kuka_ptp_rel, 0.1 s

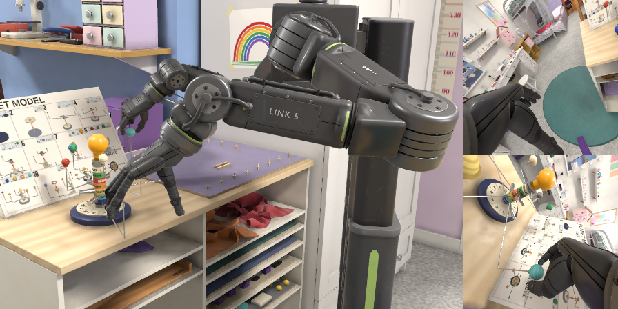R joints 29 43 -36 117 28 -72 -7, 535 -209 170, 33 -36 -87, 72 69 -2, 19, tips 12 18 104, 13 62 106, 5 36 57, -9 35 49, -19 34 45. L joints 115 134 -113 134 66 -62 14, 287 471 216, 0 0 -100, -99 -17 0, 81, tips 13 10 103, 18 -89 104, 3 -90 105, -11 -90 102, -24 -88 86. Torso joints 809. Base. Camera 57 1223 525, 13 -95 -27, -99 -14 2

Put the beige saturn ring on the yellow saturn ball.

R: PTP_REL {A1 0.61, A2 1.46, A3 0.12, A4 1.44, A5 0.83, A6 -0.94, A7 2.09}
R: GRIP(21.7)
R: SET_middle({middle_x 0.0, middle_y 0.0, middle_z 1.3})
